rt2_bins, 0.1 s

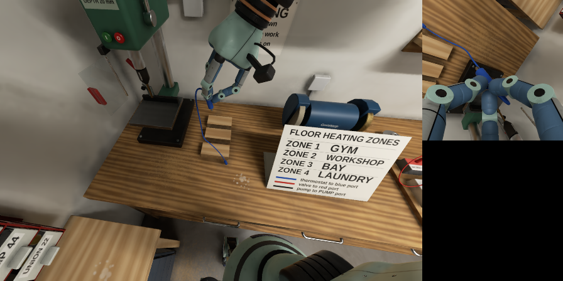R 321 259 458, -11 42 -90, 1 91 42, 4, tips 0 -15 148, 7 0 142, -7 0 142. Base. Camera 41 219 675, 57 7 -82, 13 -99 0

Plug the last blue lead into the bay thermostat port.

0 127 128 129 128 128 128 246 128 128 128 128 128 128 128 128 128 128 128 128
